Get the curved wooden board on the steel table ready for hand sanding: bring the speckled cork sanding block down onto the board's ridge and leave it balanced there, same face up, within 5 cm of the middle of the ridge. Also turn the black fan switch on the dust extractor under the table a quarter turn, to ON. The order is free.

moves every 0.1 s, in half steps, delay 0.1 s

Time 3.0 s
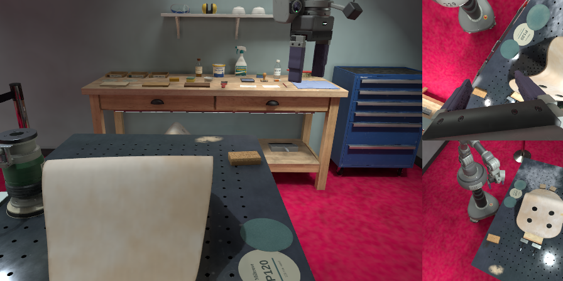C521 R553533427500600500430500429094e628458391

hold
R500504500
R500516500e500516500
R500532500e500534500
R500550500e500548500
R500560500e498552500
R500558500e498550500
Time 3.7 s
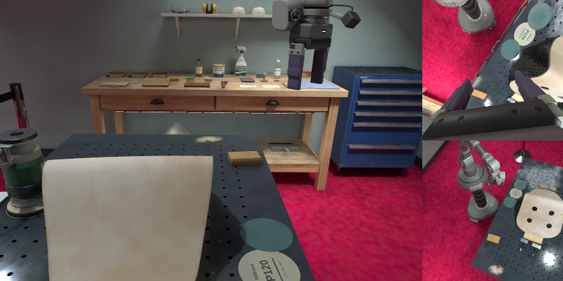C521 R553538427500600500430500429094e628462391

R502552500e500548500
R502546500e502548500
R502546500e502550500
R500548500e500552500
R500552500e500552500
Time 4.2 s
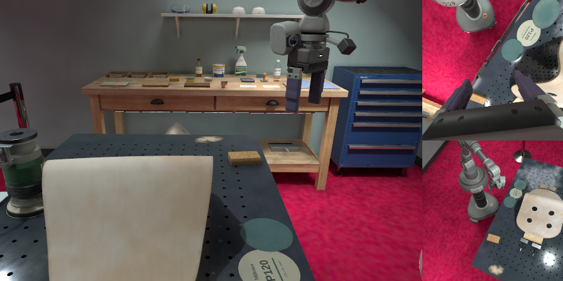C521 R553550427500600500430500429094e628473391

R500548498e500550500
R500534498e502546500
R500516500e502528500
hold
hold
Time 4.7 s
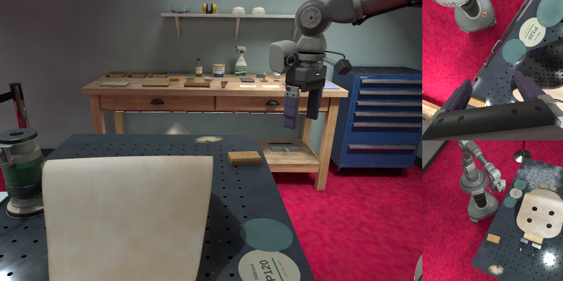C521 R553559427500600500430500429094e628484391

hold
hold
hold
R495512523499498506500
R488524548500494514500
R484532568499488526500
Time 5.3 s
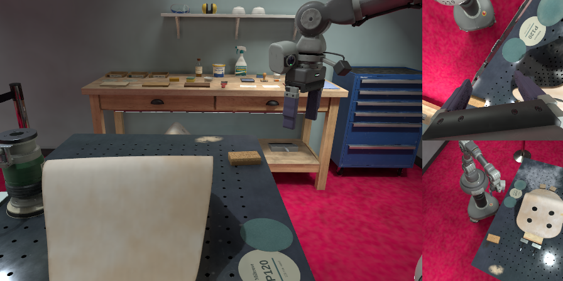C521 R553560429498600500430498428094e628484391

R480532571498484534500
R480528569499480540500
R480528567501478540500
R480528565503476542500
R482526565505476542500
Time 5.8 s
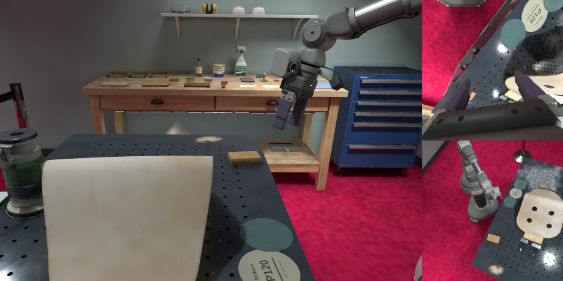C521 R548567444472596496444481420094e629485397

R482526567505478542500
R482524567507478541500
R480526565509478543500
R482524567511480543500
R482524567511482543500
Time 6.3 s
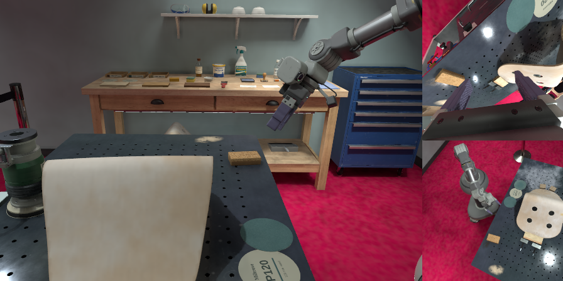C521 R543574458445583493467470410094e630488408

R482524569513482541500
R481532579516478536500
R481540593522476530500
R481550607528472519500
R479556613532472512500
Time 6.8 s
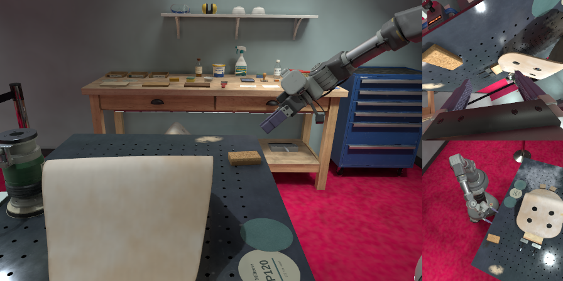C521 R539581476426567490491476403094e632497427

R480562615533472506500
R479566611531474504500
R480566601525480503500
R480562585517488504500
R483554560510494503500
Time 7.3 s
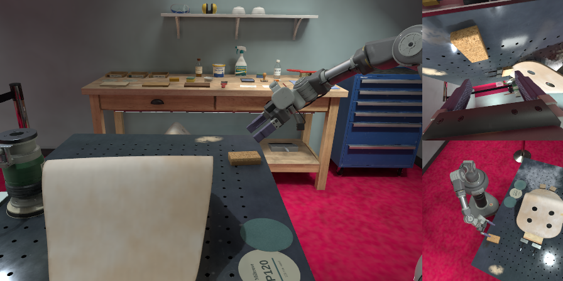C521 R534595500425566489511497401094e626517446

R487546540
R490530519
R495516511
hold
hold
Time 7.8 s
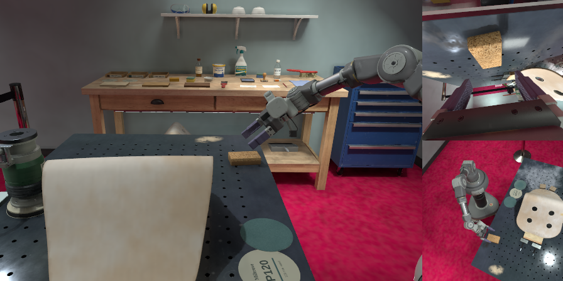C521 R531603507425565490513500401094e623529452

hold
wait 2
R494524499
R486548498
R479570496
R479570496
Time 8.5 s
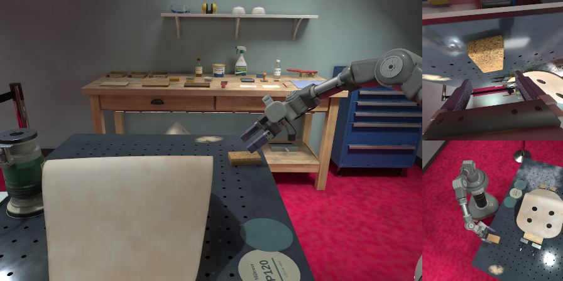C521 R530608507425565490513500401094e622531453

R485560496e481538508
R490544497
R494524499
hold
R500502500
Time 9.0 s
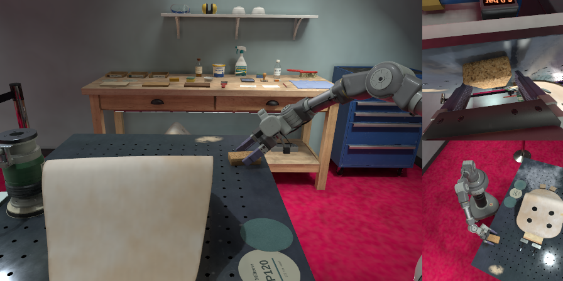C521 R527619507425565490513500401094e618539455

R500500500500500500460
R500500500500500500460
R500498500500500500460
R500498498500500500460
R500498498500500500460
R500498500500500500490
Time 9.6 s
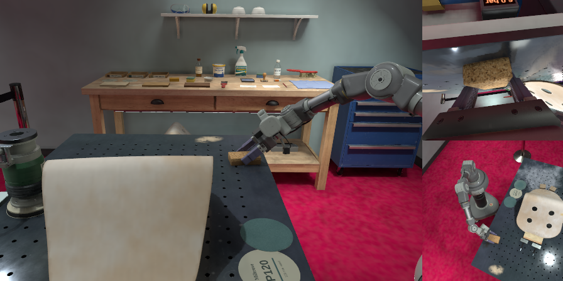C521 R527619507425565490513500401066e618540456

R500498500500500500490
R502498500500500500490
hold
hold
R500500500
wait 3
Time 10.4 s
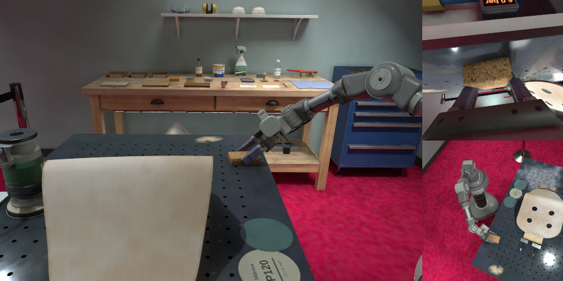C521 R527619507425565490513500401065e618540456

R500472496
R495444493
R488414481
R478402466500500500500
R466400450
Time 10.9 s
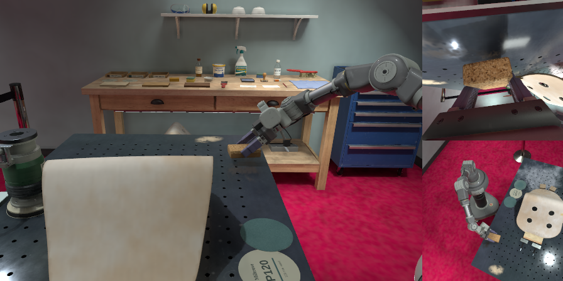C521 R526609505425565491513500401065e619534453

R456404435
R446418422
R441428414
R436440407500500500500
R434448405
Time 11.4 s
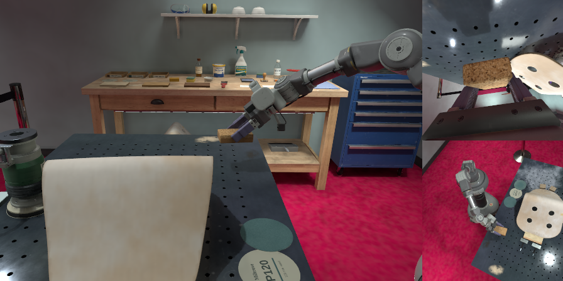C521 R515590489425565491512500401065e616519443

R432454402
R434456401
R434456401
R434456401500502500500
R432458402e464478436
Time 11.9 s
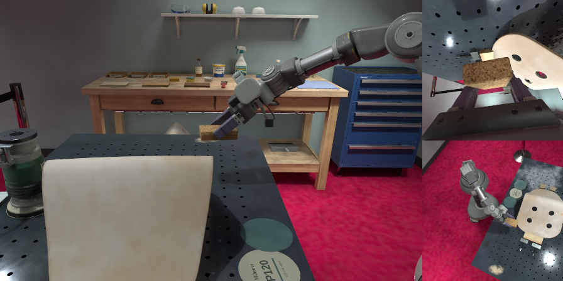C521 R500580467425565491512500401065e610510430

R431456400e462480434
R432456402e462486436
R432456402
R432458402
R432456402
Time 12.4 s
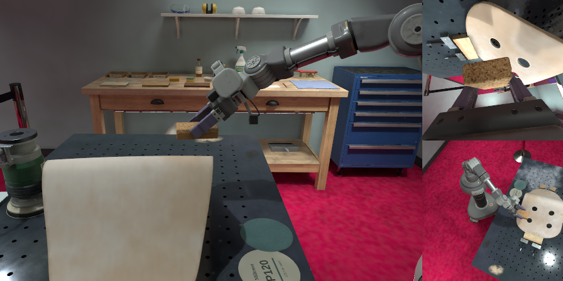C521 R485571444425565491511500401065e602506416

R432454402
R432456402500502502500
R431458400
R431460400
R431464400
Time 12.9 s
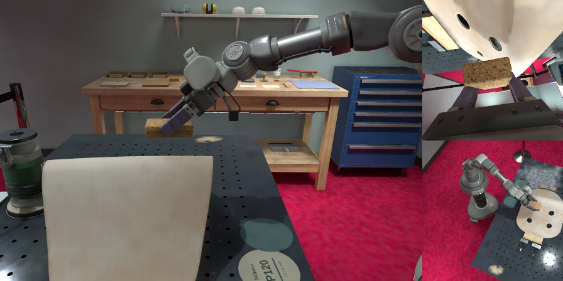C521 R470561422425565492511500401065e594507402

R434472401
R439484409
R446498420
R461514444
R476526467
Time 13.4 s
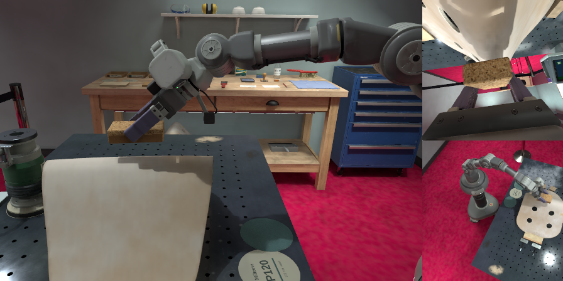C521 R456557402425565492510500401065e584515390

R490522485
R497514492
hold
hold
hold
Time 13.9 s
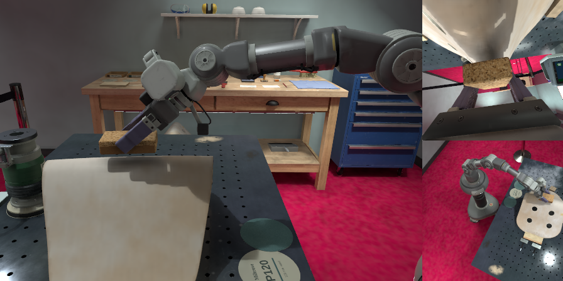C521 R454561398424565492510500401065e581518388

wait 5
R500510500
R500524500
R500530500
R502526500
R502518500
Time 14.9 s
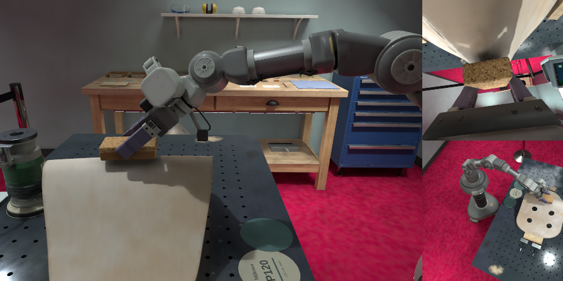C521 R454565398424565492510500401065e581518388

R502510500500500500529
hold
hold
hold
R500500500
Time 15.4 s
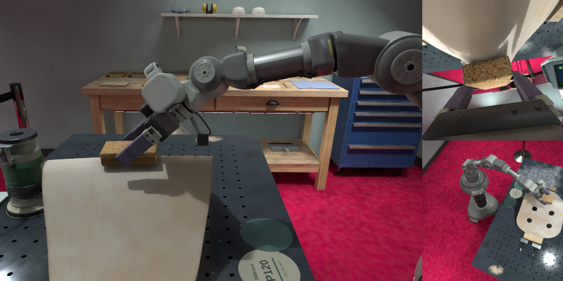C521 R454567398424565492510500401094e581518388

hold
hold
hold
hold
R514476500
R529450503
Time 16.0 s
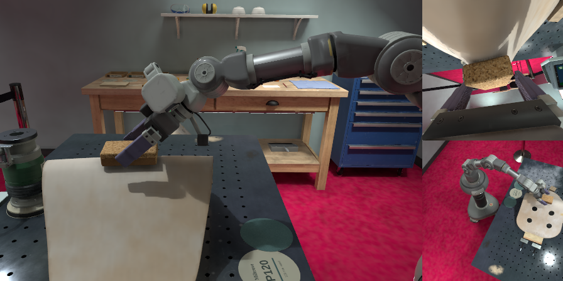C521 R454567398424565492510500401094e581518388

R551422508e547438490
R570416514
R590440525496504500500
R607474535492508501500
R616510544486512504500
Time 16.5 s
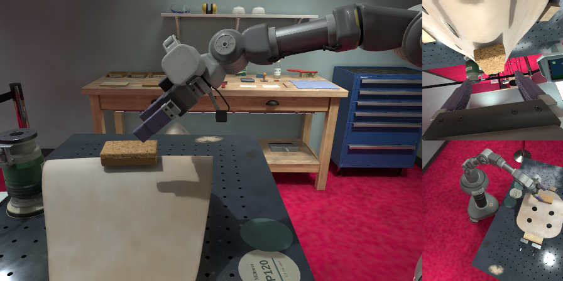C521 R465553401424564492510500400094e592505387

R618528546480516504500
R618538546476520505500
R618540546472522503500
R618542546472524501500
R619542548470524500500e580474533
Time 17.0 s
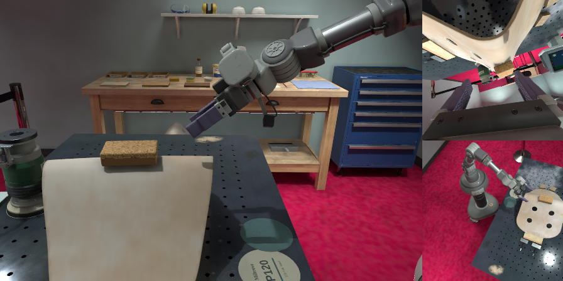C521 R491558411420560493497485401094e614491397

R619542548469524498500e575478521
R619542548469522498500e568480510
R619542548469524498500
R616542546470524500500
R614546547468524502500
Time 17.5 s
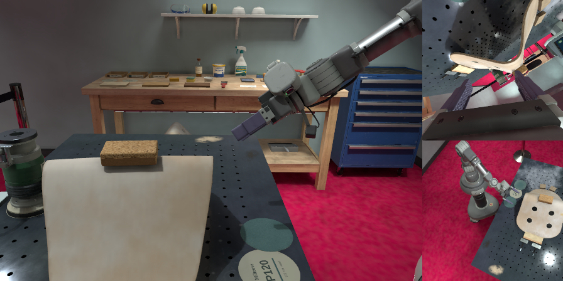C521 R517567422419559494480463409094e631486402

R612548547468522506500
R611554549469522508500
R606558548469522512500
R603564548467522514500
R597570549466522518500
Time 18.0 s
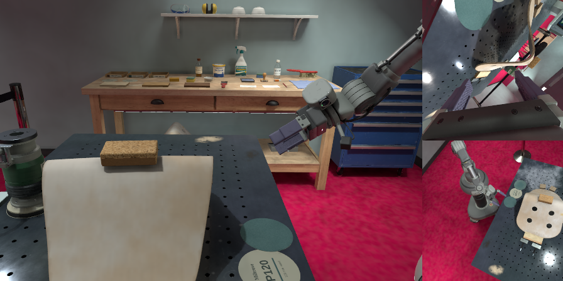C521 R542578433416553495467441426094e639484403

R590578545466520520500
R580584543467518524500
R567592540467516526500
R557596535467516528500e513604654
R544602533467514528500e517628655
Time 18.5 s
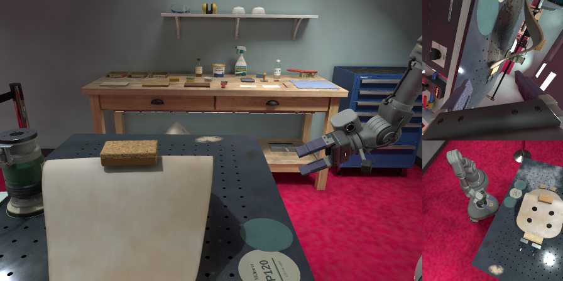C521 R561595443407537496470419449094e639494426

R534606528467512528500e522646646
R523612525465510528500
R515614520465508526500
R512618519465508524500
R508620519466506522500
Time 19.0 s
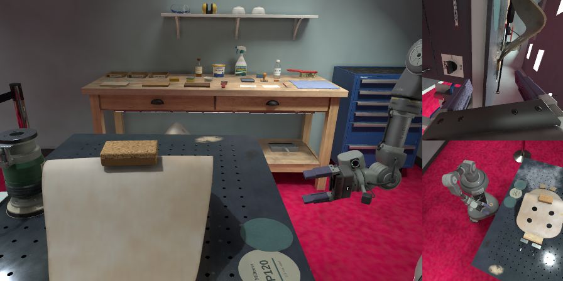C521 R568619449401515498486404475094e643528457

R504624520470506520500
R498622516476504515500
R489614511483502508500
R481600508488502503500
R476578505
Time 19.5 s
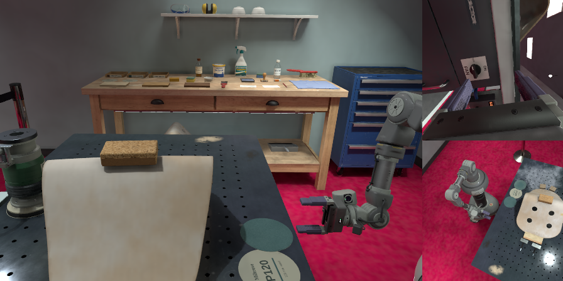C521 R568646453400500499500400498094e644565468

R478556503
R484532502
R492516501
hold
hold
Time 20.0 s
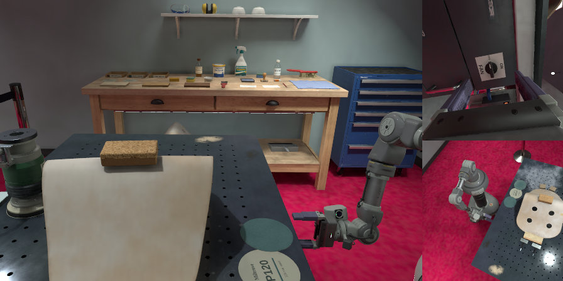C521 R564659454400500500500400500094e641577468

R500500500500500500500
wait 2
R474500499500500500460
R446502501500500500460
R424504501500500500460
R422504501
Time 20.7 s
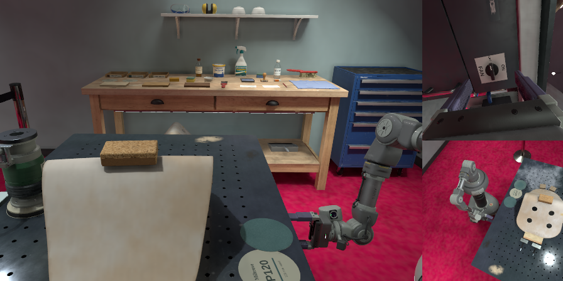C521 R558659454400500499500400500094e639578467

R434502500
R448500500500500500460
R470498500
hold
hold
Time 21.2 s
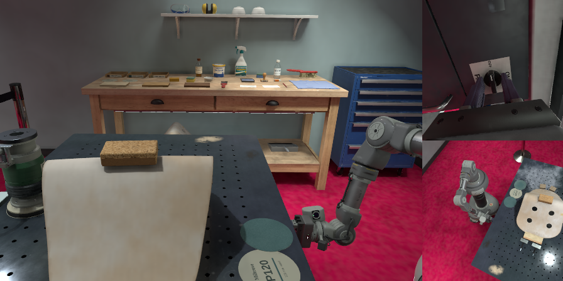C521 R546660454400499499501400500038e631580465

R500500500500500498462
hold
hold
hold
R500500500494500501500
R500500500458500501500
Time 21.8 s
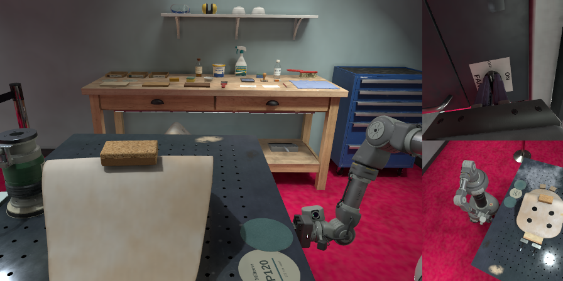C521 R546660454400500499500400500011e631580465

R500500500417500500500
R500500500385500502500
R500500500373500501500
R500500500369500502500
R500500500369500500500
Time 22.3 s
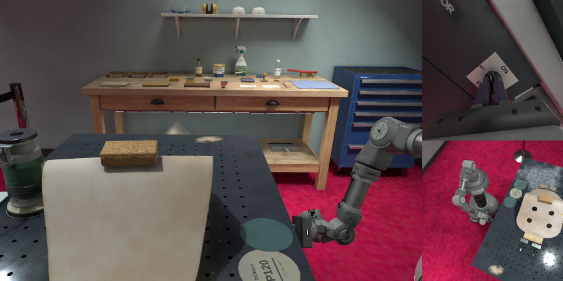C521 R546660454400500499500418558011e635582466

R500500500371500500500
R500500500381500500534
R500500500419500500500
hold
R500500500490500499500
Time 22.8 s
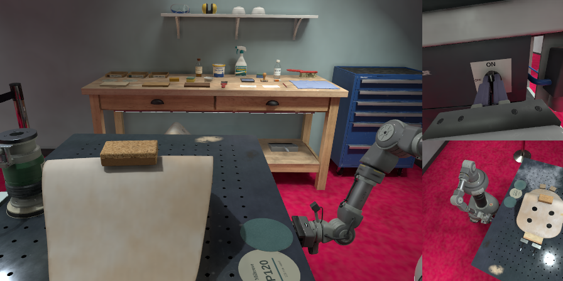C521 R546659454400500499499497600011e640584467

hold
hold
hold
hold
R524500499500500500540
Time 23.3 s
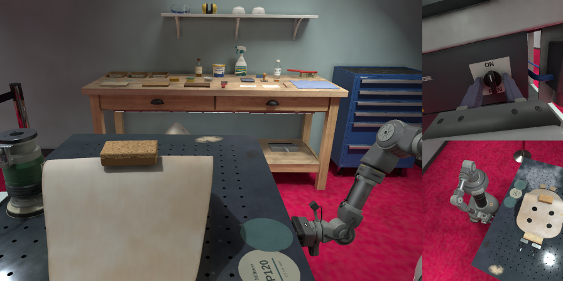C521 R546660454400500499499502600045e641584467

R550500498500500500540
R580500498500500500540
R593500499500500500539
R595500499
R589498499
